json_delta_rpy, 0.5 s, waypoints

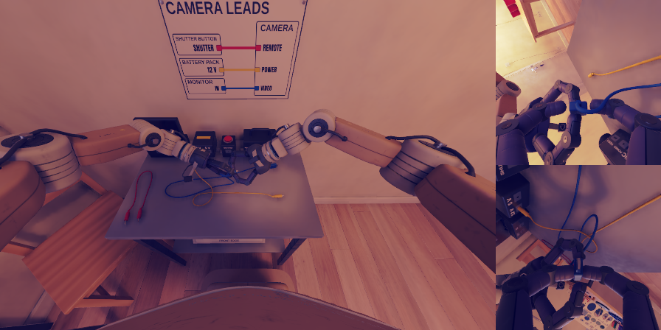R 442 53 115, 1 75 -66, -75 -43 -50, 5, tips 0 -12 129, 0 10 131. L 435 49 113, -26 -88 -40, 44 26 -86, 28, tips 0 22 130, 0 -22 131. Base. Head 0 50. Camera 106 0 564, 64 0 -77, 0 -100 0

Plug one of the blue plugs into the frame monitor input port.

{"right": {"position": {"x": 0.0, "y": -0.2, "z": 0.0}, "grip": 0.00, "thumb": {"thumb_x": 0.0, "thumb_y": 15.0, "thumb_z": -9.0}, "index": {"index_x": 0.0, "index_y": -26.9, "index_z": -22.1}}, "left": {"grip": 0.12, "thumb": {"thumb_x": 0.0, "thumb_y": -5.7, "thumb_z": -0.3}, "index": {"index_x": 0.0, "index_y": 7.5, "index_z": -1.2}}}
